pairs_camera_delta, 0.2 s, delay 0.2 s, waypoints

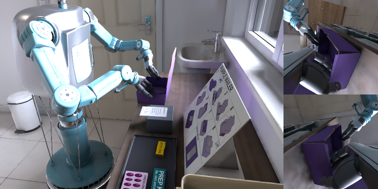R 45 -2 1120, 65 71 28, 16 -49 86, 24, tips 15 28 124, 21 67 126, 4 66 125. L 94 -112 1332, 63 75 19, 22 -41 88, 24, tips 15 -28 124, 21 -68 126, 4 -66 126. Base. Camera 586, -4 -89 -46

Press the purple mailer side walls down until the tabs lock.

R: position x=+25 y=+8 z=-10 rotation rx=-0.7 ry=+0.5 rz=-0.2 grip=-15 thumb thumb_x=+0 thumb_y=+0 thumb_z=+0 index index_x=-1 index_y=-17 index_z=-5 middle middle_x=+0 middle_y=-9 middle_z=-3 | L: position x=+21 y=+1 z=+2 rotation rx=+0.5 ry=+0.0 rz=-0.8 grip=-14 thumb thumb_x=+0 thumb_y=+0 thumb_z=+0 index index_x=-1 index_y=+18 index_z=-6 middle middle_x=+1 middle_y=+7 middle_z=-2 | base forward=+0 left=+0 turn_left=+0.0
